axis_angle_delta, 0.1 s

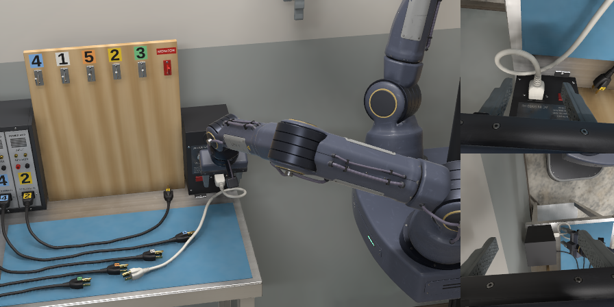R 278 -350 474, 0 0 -100, 0 100 0, 110. L 473 -233 73, 0 -46 -89, 100 -1 0, 67. Camera 670 1336 1155, -12 -84 -54, -99 15 -1

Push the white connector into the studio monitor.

right position: 0.0 0.3 0.0
left position: 0.0 3.3 3.6; rotation: -0.72 0.55 0.43 0.5; gripper: 8.0
